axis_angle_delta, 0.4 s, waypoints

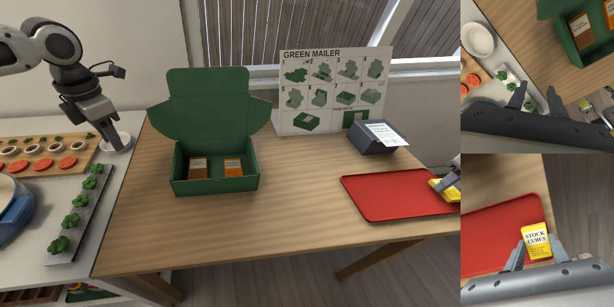R 342 -661 33, 0 0 -100, -5 -100 0, 45. L 481 230 179, 0 0 -100, -72 -69 0, 40. Base. Head -7 46. Camera 120 -10 476, 69 -8 -72, -12 -99 0

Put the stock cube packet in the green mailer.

right position: 0.0 0.1 6.4; rotation: 0.91 0.00 -0.41 0.1; gripper: 4.1
left position: 0.0 0.0 0.0; gripper: 4.1
base: 0.0 0.0 0.0
